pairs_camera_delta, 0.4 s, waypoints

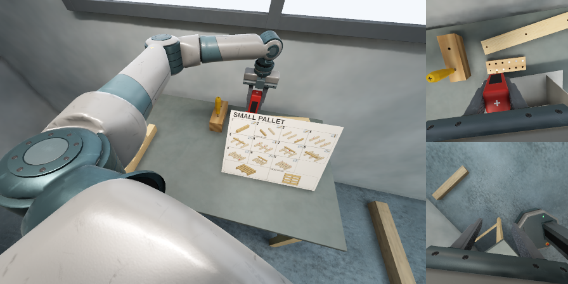R 655 350 297, 0 59 81, -88 39 -28, 76. L 186 -166 756, 0 59 81, 97 19 -14, 42. Base. Head 37 54. Camera 727, 0 -59 -81

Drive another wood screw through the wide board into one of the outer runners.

R: position x=+0 y=+0 z=+0 rotation rx=-0.1 ry=+0.0 rz=+0.0 | L: position x=+0 y=+4 z=+6 rotation rx=+0.0 ry=+0.1 rz=+0.0 grip=-10 | base forward=+0 left=+0 turn_left=+0.0
